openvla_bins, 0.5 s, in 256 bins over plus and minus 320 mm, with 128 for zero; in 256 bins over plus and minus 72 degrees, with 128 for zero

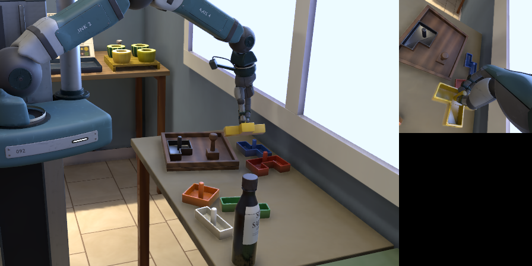R 131 -41 1460, 0 99 -16, 23 15 96, 6, tips 16 36 124, 24 56 125, 6 56 125. Base. Camera 647, 4 -94 -35

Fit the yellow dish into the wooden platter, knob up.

134 128 140 155 184 140 0 128 128 128 128 128 128 128 128 128 128 128 128
